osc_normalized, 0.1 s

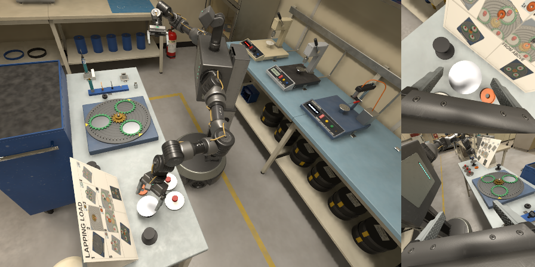R 389 -198 329, -12 87 -48, 99 16 4, 110. L 380 807 116, 32 36 -87, 75 -66 0, 110. Base. Camera 306 1244 1093, -15 -65 -75, -99 6 14

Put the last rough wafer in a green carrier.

[0.000, 0.000, 0.000, 0.000, 0.000, 0.000, -1.00, 0.002, 0.007, -0.031, 0.000, 0.000, 0.000, -1.00, 0.000, 0.000, 0.000]
